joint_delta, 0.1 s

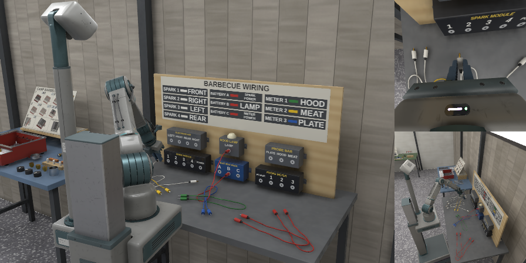R joints -44 48 -23 93 -8 18 48, 662 248 91, 50 -7 -86, -16 -99 -1, 12. Torso joints 550. Camera -1039 -737 773, 88 40 -27, 41 -91 -2

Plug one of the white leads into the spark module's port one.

R512572502430510492513488
